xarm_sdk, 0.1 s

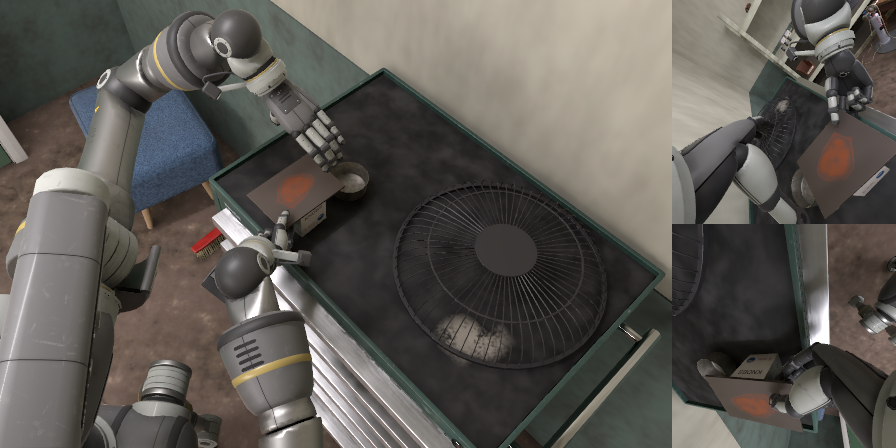R 471 314 62, 13 99 -8, -1 -8 -100, 11, tips 13 28 104, 20 50 106, 5 52 105, -8 34 56, -17 33 50. L 494 406 148, 20 12 -97, -69 72 -5, 81, tips 13 31 89, 18 -110 90, 3 -110 91, -10 -111 88, -26 -105 70. Camera 587 -227 875, -3 55 -83, 100 6 0
right.set_servo_cartesian([471.1, 314.4, 62.1, -94.8, -0.1, -7.3])
right.set_gripper_position(113)
right.move_thumb(12.9, 27.7, 104.5)
right.move_index(19.9, 50.2, 105.5)
right.move_middle(5.3, 51.8, 105.0)
right.move_ring(-8.4, 33.8, 55.8)
right.move_little(-17.4, 32.9, 49.9)
left.set_servo_cartesian([494.5, 405.8, 147.8, -177.1, 13.1, -135.9])
left.set_gripper_position(850)
left.move_thumb(12.8, 31.2, 89.1)
left.move_index(17.9, -109.9, 89.5)
left.move_middle(3.1, -110.4, 90.6)
left.move_ring(-10.3, -111.3, 87.7)
left.move_little(-25.9, -105.1, 69.6)

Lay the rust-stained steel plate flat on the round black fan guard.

right.set_servo_cartesian([471.4, 314.3, 61.8, -94.8, -0.1, -7.3])
right.set_gripper_position(30)
right.move_thumb(12.9, 31.7, 104.5)
right.move_index(19.9, 44.2, 105.5)
right.move_middle(5.3, 47.7, 105.0)
right.move_ring(-8.5, 34.0, 55.4)
right.move_little(-17.7, 33.1, 50.3)
left.set_servo_cartesian([494.7, 405.9, 147.4, -177.2, 13.1, -135.9])
left.set_gripper_position(846)
left.move_thumb(12.7, 31.3, 88.9)
left.move_index(17.9, -110.2, 89.2)
left.move_middle(3.0, -110.4, 90.5)
left.move_ring(-10.2, -111.5, 87.4)
